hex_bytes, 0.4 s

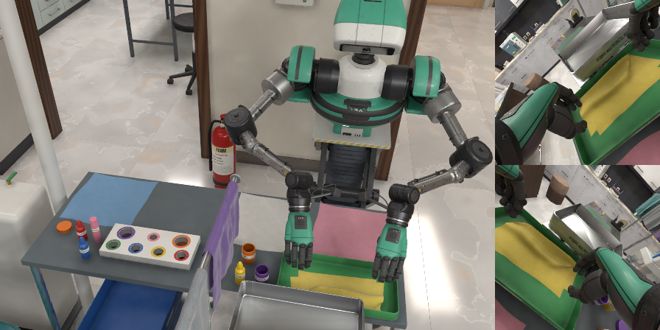R 167 1032 968, 2 100 -7, -3 -7 -100, 29, tips 15 25 125, 21 69 125, 4 69 125, -13 69 121, -28 72 109. L 369 1034 928, -4 100 -6, 36 7 93, 30, tips 15 -24 124, 21 -69 126, 4 -69 125, -12 -70 122, -28 -72 109. Base. Camera 1115, 0 59 81, 100 -1 0

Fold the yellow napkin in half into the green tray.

83A7E686F8717F361ACF48128797E17FF7C97ED8007D67ED8017DF7FF7FF7E98007AB83886A79180A9E5BE58057EA7FB80081C80080081E7FC8008198007FF817800800800800
